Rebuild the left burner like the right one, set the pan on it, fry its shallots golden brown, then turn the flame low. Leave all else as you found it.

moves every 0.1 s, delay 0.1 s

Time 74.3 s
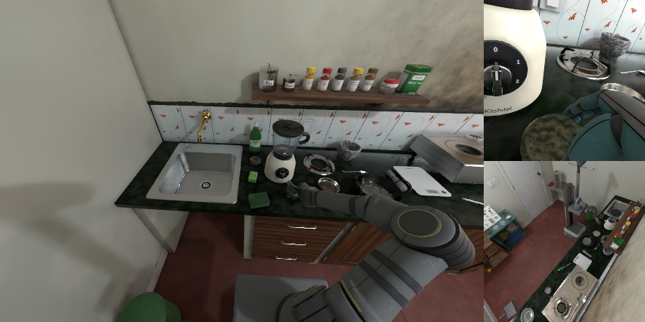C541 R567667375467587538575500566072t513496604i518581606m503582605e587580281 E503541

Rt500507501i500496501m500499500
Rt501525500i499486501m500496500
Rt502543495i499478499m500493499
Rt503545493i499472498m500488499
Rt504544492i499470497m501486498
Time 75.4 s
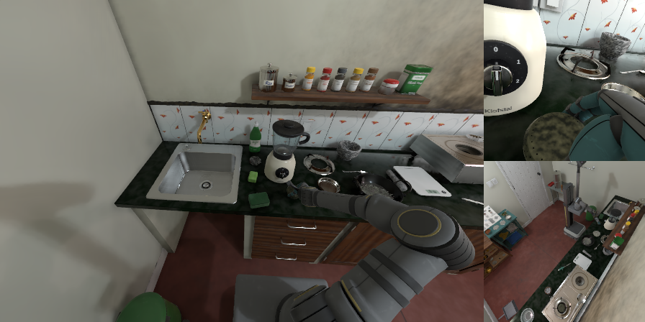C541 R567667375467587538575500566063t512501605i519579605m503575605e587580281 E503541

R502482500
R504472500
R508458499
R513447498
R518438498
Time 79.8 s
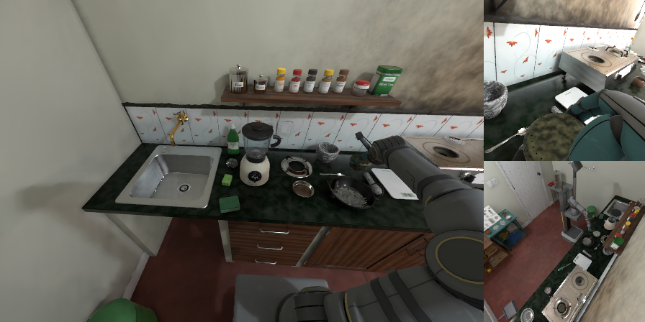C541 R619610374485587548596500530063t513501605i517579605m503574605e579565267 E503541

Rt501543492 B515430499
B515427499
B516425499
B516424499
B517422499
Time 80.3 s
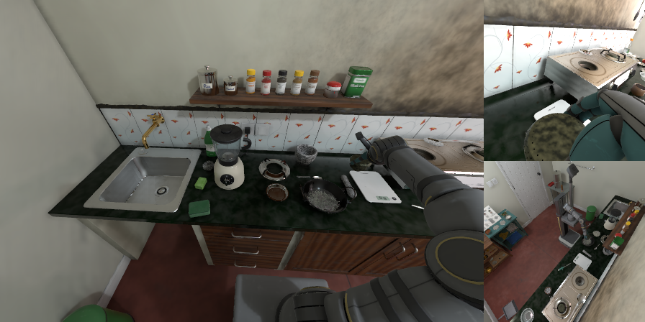C541 R622602373485587548596500529063t510501605i517579605m503575605e581557266 E503541

B517421498
B517421498
Rt505543492 B516422499
B516423499
B516424499
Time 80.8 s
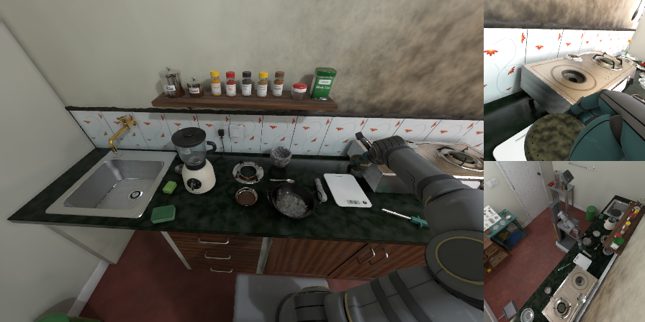C541 R627606374485587548596500530063t510501605i517579605m503575605e586561267 E503541

B516426499
B515428499
B515431499
B514434499
B513437499
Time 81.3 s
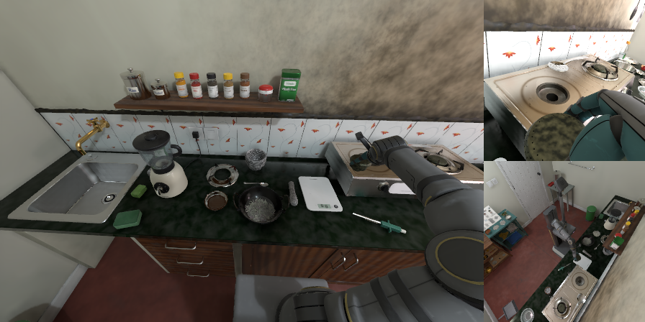C541 R624603369485587548595500530063t511501605i517579605m503574605e583558262 E503541

B512441499
B512446499
B511451499
B509456499
B508461499
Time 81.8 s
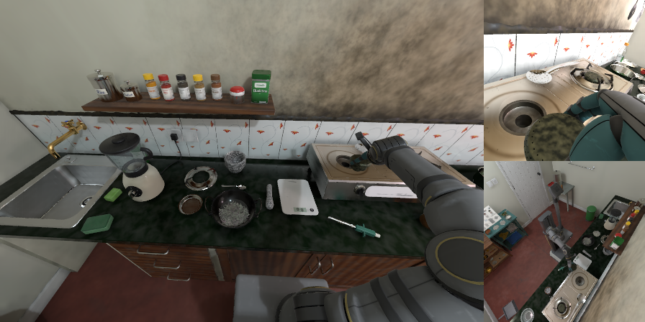C541 R621606370485587548596500530063t511501605i517579605m503574605e580561263 E503541

B507466499
B506472500
Rt505543492 B505478500
B504485500
B502491500
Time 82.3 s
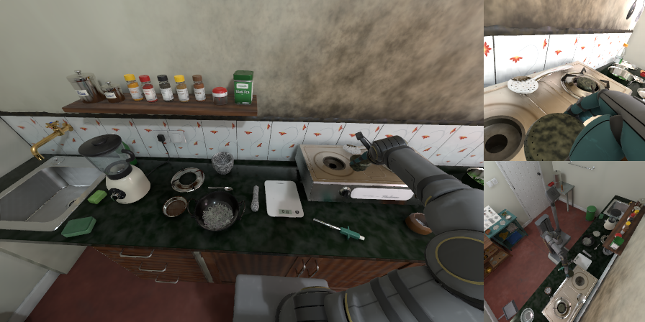C541 R620605373485587548596500529063t511501605i517579605m503574605e578559266 E503541

hold
hold
hold
hold
hold
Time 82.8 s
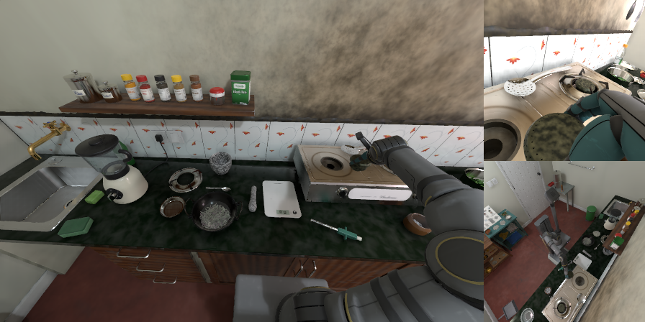C541 R620607372485587548595500530063t512501605i517579605m503574605e580562265 E503541

R499502505
R497505512
R495511525
R494516536
R492520545
R491522549
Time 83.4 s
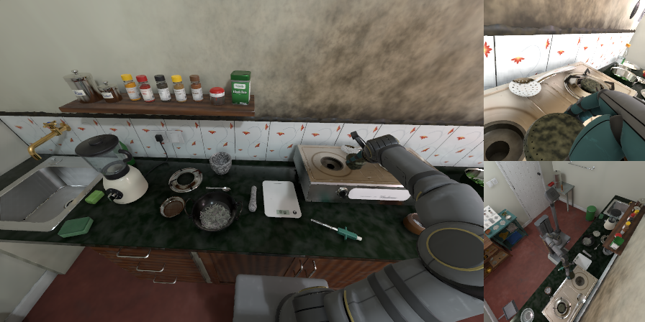C541 R619610378485587548595500530063t512501605i517579605m503574605e581564270 E503541

R490523549e507527545
R491524547e505529543
R492524539
R494523530
R496521519
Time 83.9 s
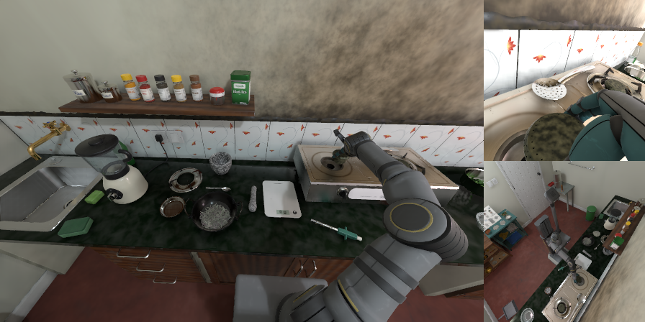C541 R615619396485587547595500530063t512501605i517579605m503574605e584574287 E503541

R498520511
R500519505
R500518501
R500517500
R499516500
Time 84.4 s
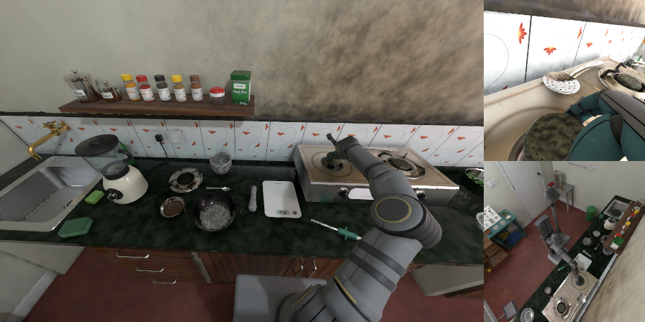C541 R614627402485587548595500530063t512501605i517579605m503574605e584578292 E503541

R500514500
R500513500
R500510500
R500507500
hold
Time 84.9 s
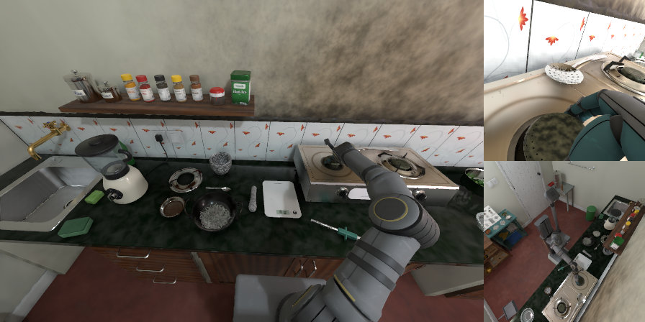C541 R614633402485587548595500530063t512501605i517579605m503574605e584580293 E503541

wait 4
R500499499
R501499499
hold
hold
hold
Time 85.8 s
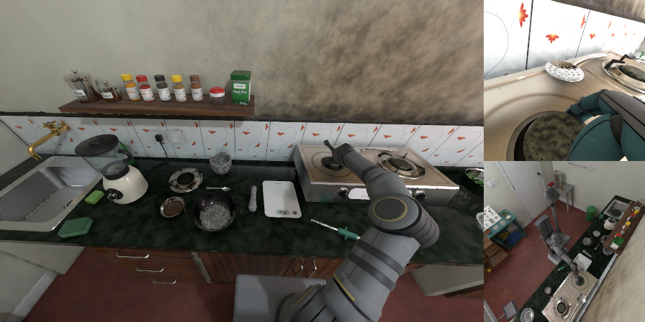C541 R614635401485587548595500530063t512501605i517579605m503574605e584580293 E503541

Rt502533496i500476499m501491499
Rt501511501i500492501m500497500
Rt500499500i499500500m500501500
Rt500499500i499501500
Rt500499500i499502500m500502500
Ri500502500m500503500
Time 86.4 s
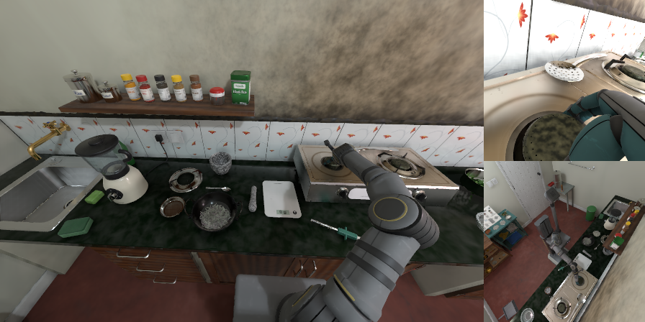C541 R615635401485587548595500530068t512498604i517581605m502575605e584580293 E503541

Rt501496500i500505500m501508500
Rt501493499i500506499m501513499
Rt500495499i501504500m501512499
Rt500498500m501513499
Rm502513498
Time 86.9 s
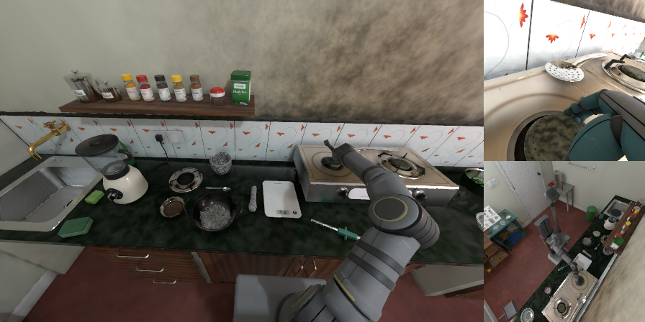C541 R614634401485587548595500530081t513492604i517587604m503582606e584580293 E503541

R502500500m502513498
Rm502514497
Rm502514497
Rm502515497
hold
Rm502515496
Rm502516496
hold
R504497501m502517496
R504494501
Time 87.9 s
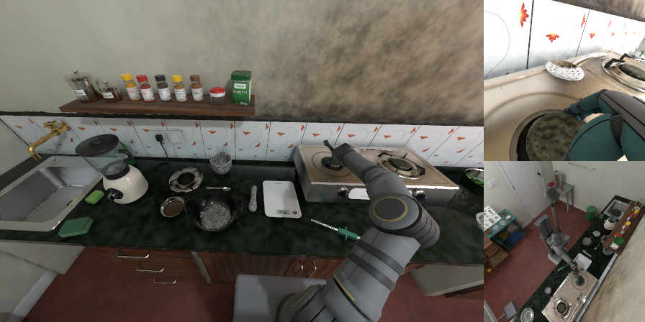C541 R614634401485587548595500530081t513491604i518588605m504585606e585579293 E503541

R504487500m501517496
R502481499m499503499e502497495
R502471493m498490502
R504465485m499488503
R508460476m499491502
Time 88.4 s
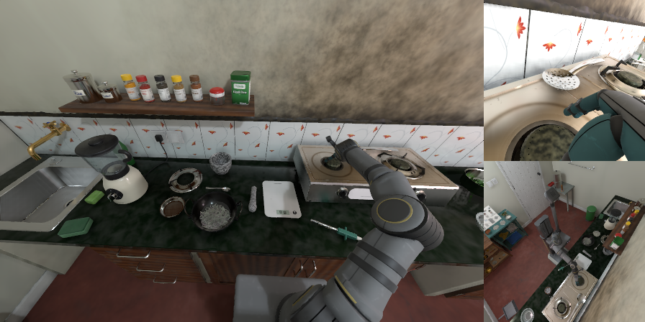C541 R615628400485587548595500530081t513491604i518588605m504594604e584579292 E503541

R510457469
R510457466
R510460467
R508468473
R506477481
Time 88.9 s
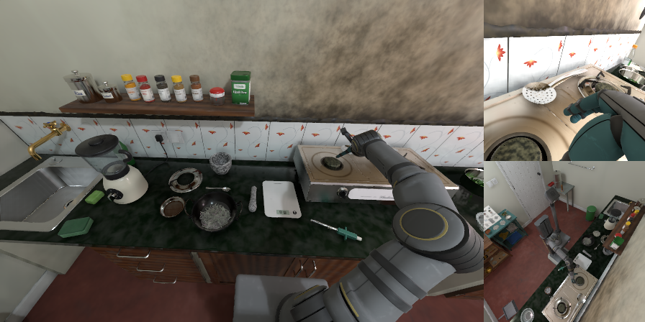C541 R619612389485587548595500530081t513492604i518588605m503588605e583570281 E503541

R503487489e501497490
hold
hold
hold
hold
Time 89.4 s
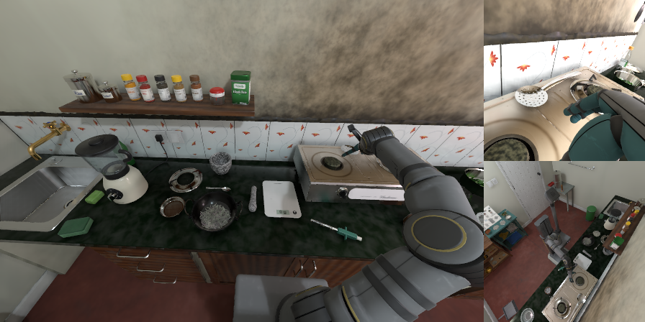C541 R620607385485587548595500530081t513492604i518588605m503588605e583567276 E503541

hold
B499504500
B497513500
B495523500
B494533500
B492541500
B490550501
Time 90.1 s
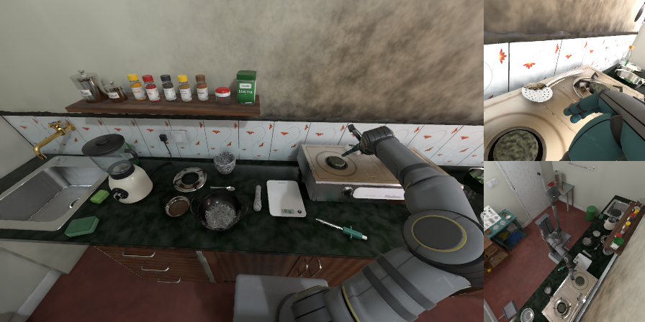C541 R619603385485587548595500530081t513492604i518588605m503588605e582563276 E503541

B488557501
B487563500
B487567500
B486571500
B485573501
